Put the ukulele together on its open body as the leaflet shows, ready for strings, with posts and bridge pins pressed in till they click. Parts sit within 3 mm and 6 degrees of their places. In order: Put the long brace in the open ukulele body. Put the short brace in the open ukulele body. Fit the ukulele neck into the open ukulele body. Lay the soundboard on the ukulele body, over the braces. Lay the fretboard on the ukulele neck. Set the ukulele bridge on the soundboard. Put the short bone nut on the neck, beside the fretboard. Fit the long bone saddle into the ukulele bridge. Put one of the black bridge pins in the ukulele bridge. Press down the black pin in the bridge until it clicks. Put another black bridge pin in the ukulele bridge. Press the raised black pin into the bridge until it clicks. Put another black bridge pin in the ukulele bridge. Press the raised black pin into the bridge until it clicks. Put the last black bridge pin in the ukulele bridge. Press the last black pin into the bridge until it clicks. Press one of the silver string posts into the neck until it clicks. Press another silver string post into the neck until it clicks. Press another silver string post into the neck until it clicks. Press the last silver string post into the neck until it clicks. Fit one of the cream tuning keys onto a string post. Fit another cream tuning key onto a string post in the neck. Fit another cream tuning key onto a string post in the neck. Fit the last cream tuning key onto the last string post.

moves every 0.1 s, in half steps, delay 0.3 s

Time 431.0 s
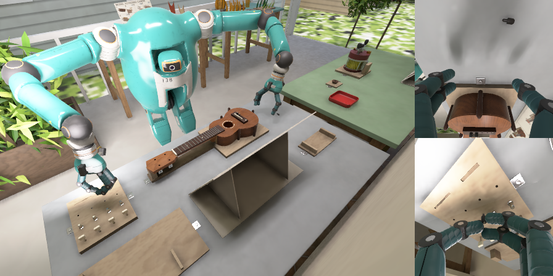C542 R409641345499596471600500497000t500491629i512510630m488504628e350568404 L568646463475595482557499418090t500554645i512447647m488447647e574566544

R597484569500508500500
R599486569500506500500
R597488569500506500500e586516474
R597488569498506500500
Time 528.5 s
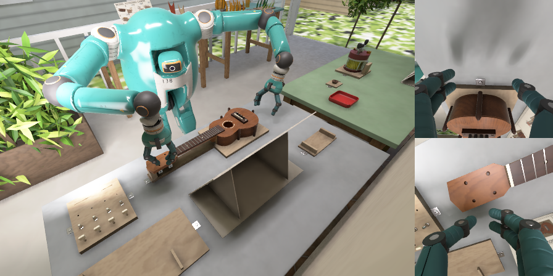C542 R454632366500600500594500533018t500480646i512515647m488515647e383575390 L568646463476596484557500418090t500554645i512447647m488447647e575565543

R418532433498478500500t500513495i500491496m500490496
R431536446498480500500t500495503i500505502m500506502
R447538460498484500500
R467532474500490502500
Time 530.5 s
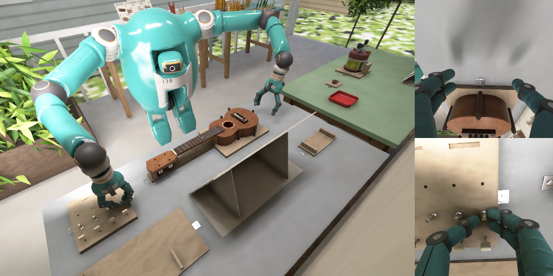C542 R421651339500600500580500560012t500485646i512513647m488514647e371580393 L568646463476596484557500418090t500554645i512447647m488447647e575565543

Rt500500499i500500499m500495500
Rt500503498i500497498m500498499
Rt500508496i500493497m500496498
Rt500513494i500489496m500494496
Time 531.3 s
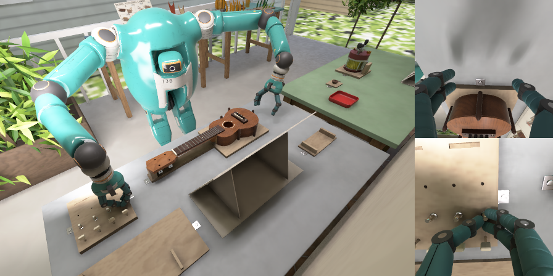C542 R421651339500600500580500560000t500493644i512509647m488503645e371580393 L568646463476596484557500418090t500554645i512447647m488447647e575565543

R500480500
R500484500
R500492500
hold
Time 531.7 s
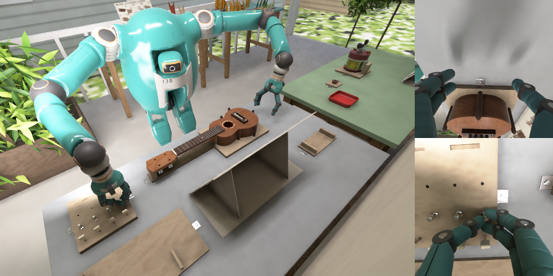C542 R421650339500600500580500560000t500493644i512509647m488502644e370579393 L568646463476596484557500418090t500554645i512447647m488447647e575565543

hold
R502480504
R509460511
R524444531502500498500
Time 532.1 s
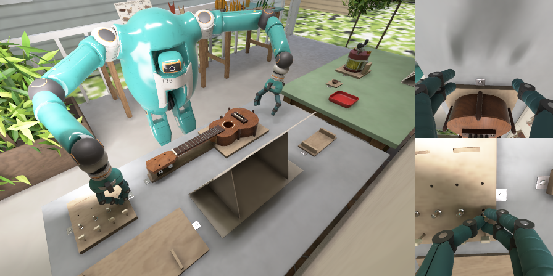C542 R421647339500600500580500560000t500493644i512509647m488502644e370578393 L568646463476596484557500418090t500554645i512447647m488447647e575565543

R540440554506500495500e490468501
R553444572507500495500
R562452583506500497500
R567462591508500497500
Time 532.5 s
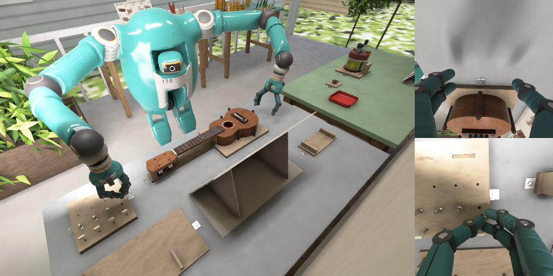C542 R424640343501600500580499560000t500493644i512509647m488502644e368575393 L568646463476596484557500418090t500554645i512447647m488447647e575565543

R569468591507500495500
R569480591507500495500
R565492589507500495500
R555510574507500495500e523510493
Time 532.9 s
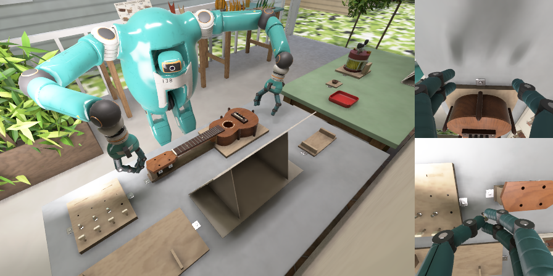C542 R437629361504600504580494560000t500493644i512509647m488502644e368570393 L568646463476596484557500418090t500554645i512447647m488447647e575565543

R540526554506500495500
R524532531
R510528513
R502516504502500500500
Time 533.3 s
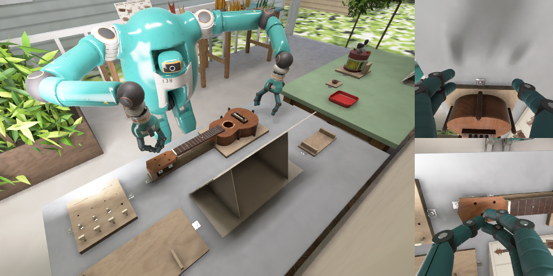C542 R450627379507599509580489560000t500493644i512509647m488502644e373572392 L568646463476596484557500418090t500554645i512447647m488447647e575565543

hold
hold
Rt500508497i500486494
hold
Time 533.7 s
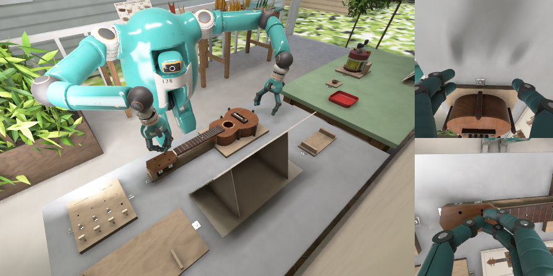C542 R454633384508599510579487559000t500493644i512509647m488502644e375575391 L568646463476596484557500418090t500554645i512447647m488447647e575565543

hold
R500500498
hold
hold
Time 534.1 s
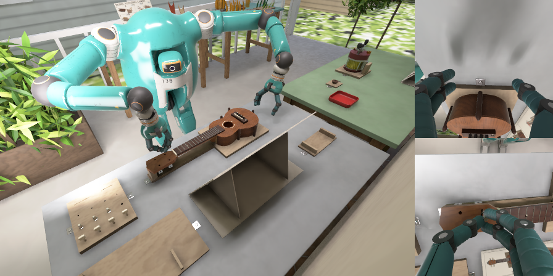C542 R454633384508599511579487559000t500493645i512508647m488502644e375575392 L568646463476596484557500418090t500554645i512447647m488447647e575565543

hold
R500508502496500498500
R500514502492500499500
R498510502
R500504500
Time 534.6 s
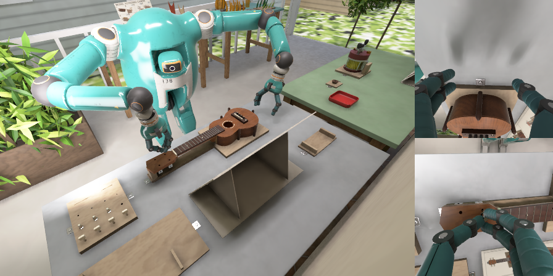C542 R454633384508599511579487559000t500493645i512508647m488502644e375575392 L568646463476596484557500418090t500554645i512447647m488447647e575565543

R500506500
R500510500
R500510500
R500510500
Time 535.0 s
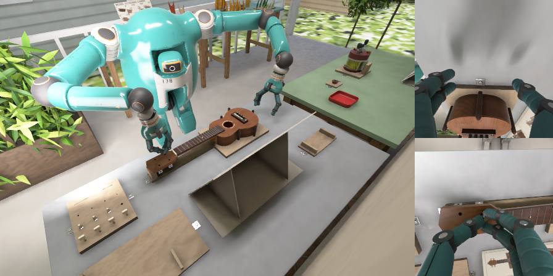C542 R454635384509599507579489560000t500493645i512508647m488502644e375576392 L568646463476596484557500418090t500554645i512447647m488447647e575565543

hold
hold
R500500500
hold
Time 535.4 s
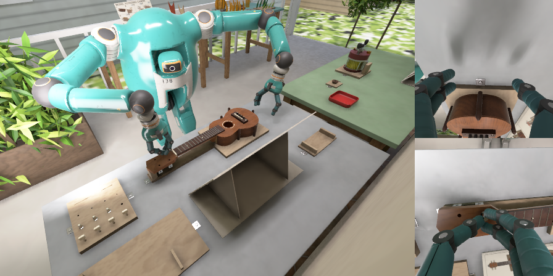C542 R454637384509599507579489560000t500493645i512508647m488502644e375577392 L568646463476596484557500418090t500554645i512447647m488447647e575565543

Rt500512494i500484492m500494497
R500504500t500520489i500478488m500488493
R500506498t500521488i500476487m500487493
R500508498
R500510500
R500512500
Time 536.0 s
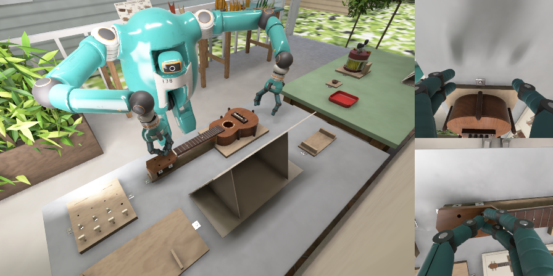C542 R454638384509599507579489560000t500494644i512508646m488500643e375577392 L568646463476596484557500418090t500554645i512447647m488447647e575565543

R500514500
R502516500
R502516500t500521487i500481491
R506510501i500492496
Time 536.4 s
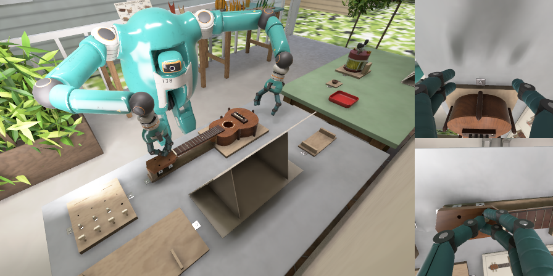C542 R454638384509599507579488560000t500495644i512508646m488499643e375578392 L568646463476596484557500418090t500554645i512447647m488447647e575565543

hold
Rt500519489
hold
hold
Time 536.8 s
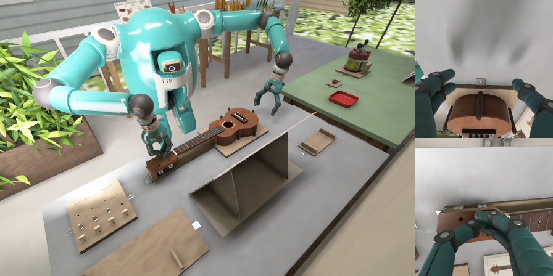C542 R453640383509599507579489560000t500497642i512495640m488500643e374578392 L568646463476596484557500418090t500554645i512447647m488447647e575565543

R506506501t500516491i500496498m500491495
R504504502t500513493i500498500m500493497
R504500502t500512494i500499500m500494497
R504498502t500511495i500500501
R504498502t500506497i500504502m500498499
Rt500495500i500513504m500507501
Rt500488502i500518505m500512503
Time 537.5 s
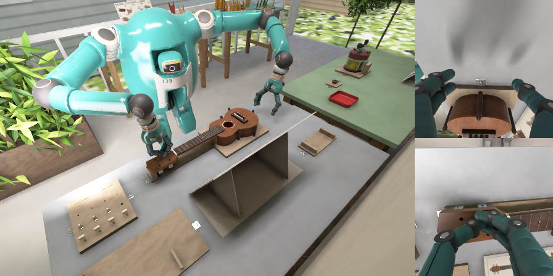C542 R453639383509599507579489560000t500497643i512495641m488501644e374578392 L568646463476596484557500418090t500554645i512447647m488447647e575565543

Ri500519505m500512502
Rm500508502
Rt500493502
Rt500494502i500504501
Rt500494502i500501501
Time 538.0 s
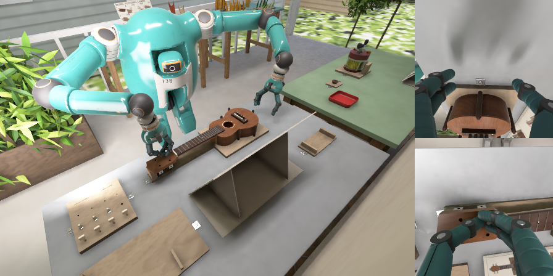C542 R453639383509599507579488560000t500491644i512505644m488511646e374578392 L568646463476596484557500418090t500554645i512447647m488447647e575565543

Rt500494502
Rt500494502
hold
Rt500494502
R498502500
R498496500t500494503
R498490500498500502500
R502484500493500507500
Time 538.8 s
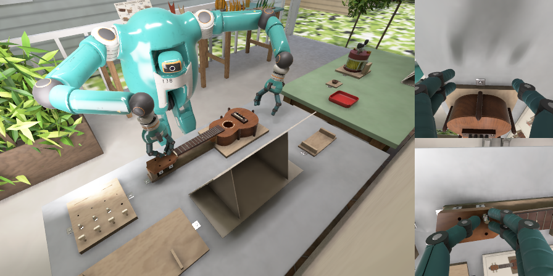C542 R453639383509599507579489560012t500486645i512515647m488514646e375578392 L568646463476596484557500418090t500554645i512447647m488447647e575565543

R506482501489500509500t500502499
R508484501489502509500t500504498
R506488501491502509500
hold
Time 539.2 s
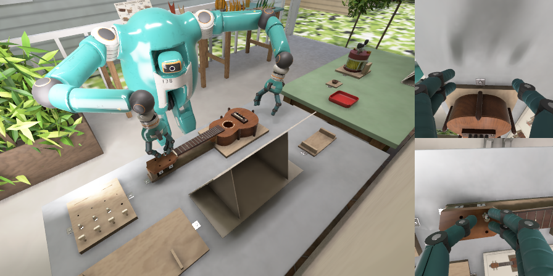C542 R453637383507600505580492560017t500480647i512515647m488514646e375576392 L568646463476596484557500418090t500554645i512447647m488447647e575565543

hold
Rt500501500
hold
hold
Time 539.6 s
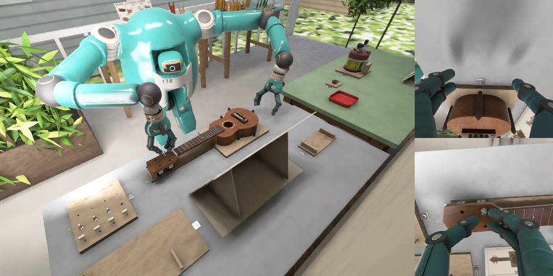C542 R454634384501600498580500559014t500484646i512515647m488514646e379575391 L568646463476596484557500418090t500554645i512447647m488447647e575565543

hold
hold
hold
R500502502
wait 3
R502508498
R504514496
R504516496
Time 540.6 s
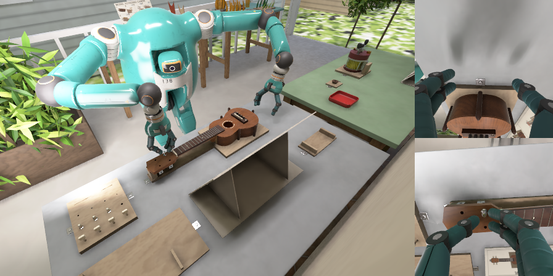C542 R454634384501600498580500559013t500485646i512515647m488514646e379575391 L568646463476596484557500418090t500554645i512447647m488447647e575565543

R502514498
R500510500
hold
hold
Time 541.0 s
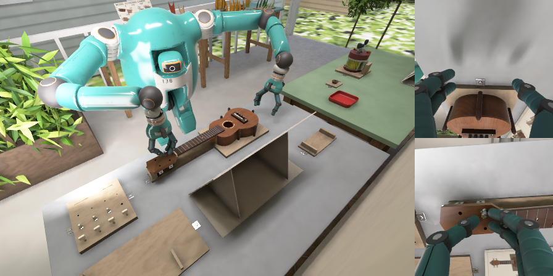C542 R455637383501600498580500559013t500485646i512515647m488514646e380576391 L568646463476596484557500418090t500554645i512447647m488447647e575565543

hold
Rt500505500i500494500m500495500
hold
Rt500505500i500494500m500495500
Rt500505500i500494499m500495500
Rt500505500i500499499m500495500
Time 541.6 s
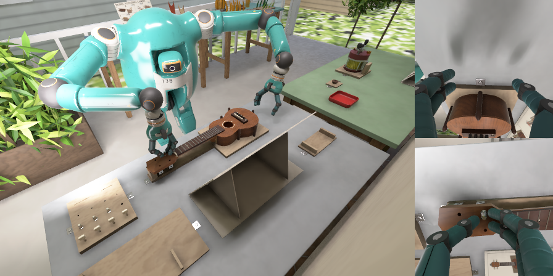C542 R455638383501600498580500559011t500485646i512514647m488513647e380577391 L568646463476596484557500418090t500554645i512447647m488447647e575565543

Rt500501500i500497499m500499500
Rt500506497i500493497m500497498
Rt500511494i500488495m500494496
Rt500512493i500487494m500493496
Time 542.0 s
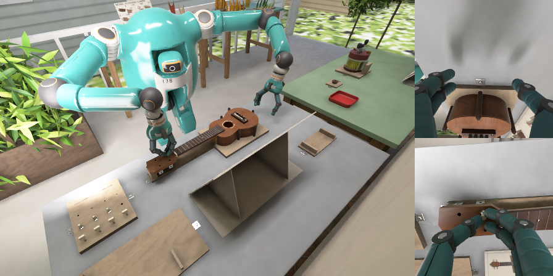C542 R455638383501600498580500559001t500491646i512510648m488507647e380577391 L568646463476596484557500418090t500554645i512447647m488447647e575565543

Rm500494497
Rt500506497i500490496m500499500
Rt500505498i500491497m500501501
hold
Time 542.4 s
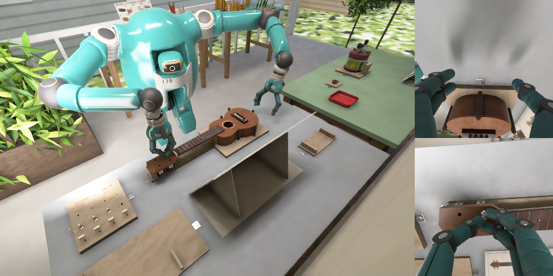C542 R455638383501600498580500559000t500493645i512509647m488502644e380577391 L568646463476596484557500418090t500554645i512447647m488447647e575565543

hold
R500498500i500492497
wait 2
R500502500t500507497i500491497m500499500
R500506500t500511495i500488495m500497498
R500510500m500496498
R500512500t500512494i500487494m500496498
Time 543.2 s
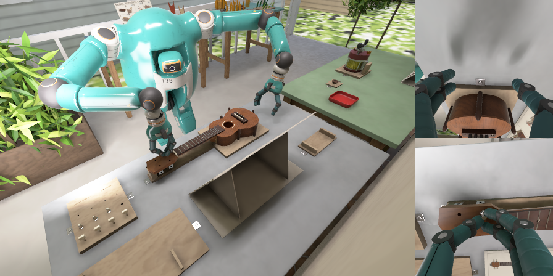C542 R455638383501600498580500559000t500492645i512509647m488503645e380577391 L568646463476596484557500418090t500554645i512447647m488447647e575565543

R500516500t500514493i500485494m500494498
R500518500t500517492i500483493m500493497
R498516500t500519490i500481492m500491496
Rt500521488i500480490m500490494
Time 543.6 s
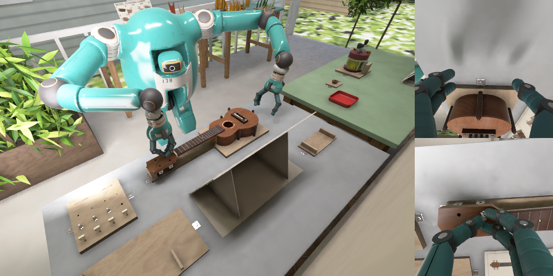C542 R455639383501600498580500559000t500493645i512508647m488501644e380577391 L568646463476596484557500418090t500554645i512447647m488447647e575565543

Rt500523486i500478489m500489493
Rt500522487
hold
Rm500490495
Rt500520489i500480491m500492496
R498508500t500518490i500482492m500493497
R498502500t500516491i500483493m500495497
R498498500t500515492i500484493m500495497
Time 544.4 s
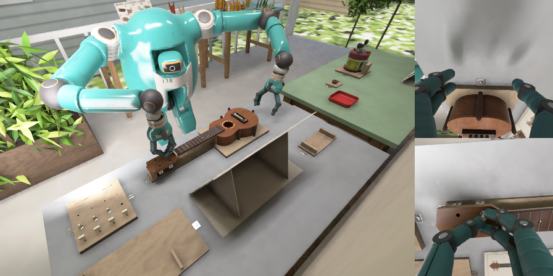C542 R455639383501600498580500560000t500494644i512508646m488499642e380578391 L568646463476596484557500418090t500554645i512447647m488447647e575565543

R500494500t500514493i500485494m500496498
R500494500t500511495i500486495m500498499
Rt500506498i500490496m500502501
Rt500505498i500491496m500503501
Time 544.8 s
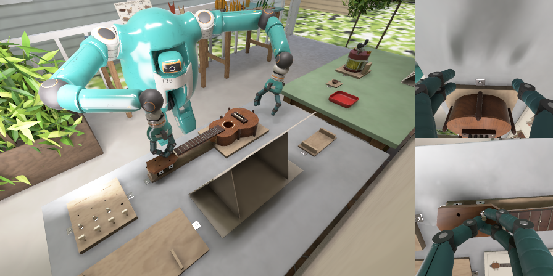C542 R455639383501600499580500560000t500493644i512509647m488499643e380578391 L568646463476596484557500418090t500554645i512447647m488447647e575565543

Ri500491497
Ri500492497
hold
R500500502
R498500502
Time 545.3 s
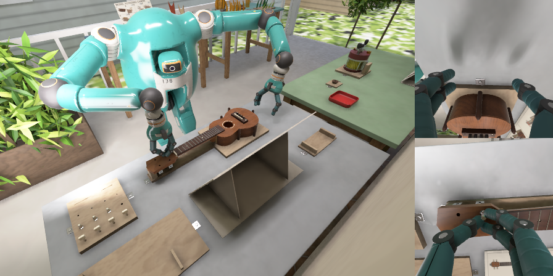C542 R455638383501600498580500559000t500492645i512509647m488502644e380577391 L568646463476596484557500418090t500554645i512447647m488447647e575565543

R498500504
R498502502
R498504502t500504498i500494497
Rt500501499i500498499
R500502500t500499500i500501500m500501500
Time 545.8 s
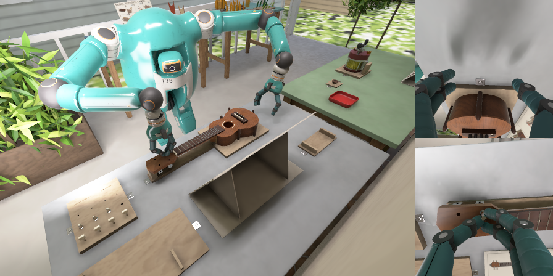C542 R455638383501600498580500560000t500492645i512509647m488502644e380577391 L568646463476596484557500418090t500554645i512447647m488447647e575565543

Rt500498500i500502500m500502500
Rt500497500i500503500m500504500
Rt500496500i500504500m500505500
Rt500495500i500505500m500508502
Ri500503499m500507502
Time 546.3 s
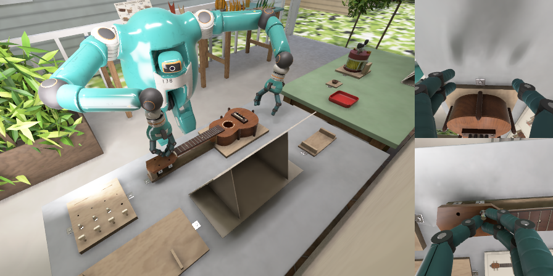C542 R455639383501600498580500559000t500490645i512511647m488503644e380577391 L568646463476596484557500418090t500554645i512447647m488447647e575565543

Ri500501499m500506502
hold
hold
Rm500502500
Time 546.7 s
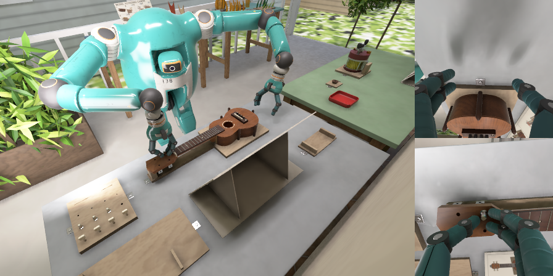C542 R455639383501600498580500559011t500485645i512515647m488511646e380577391 L568646463476596484557500418090t500554645i512447647m488447647e575565543

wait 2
R500484500
R498468496
R486454482
R470452465
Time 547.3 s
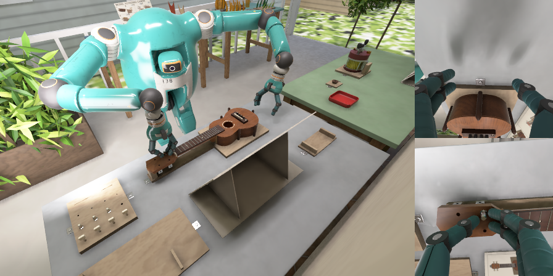C542 R455638384501600498580500559013t500485645i512515646m488515646e380577391 L568646463476596484557500418090t500554645i512447647m488447647e575565543

R447466438
R430484415e453474509
R423500404e457482511
R421512404500498500500e465492510
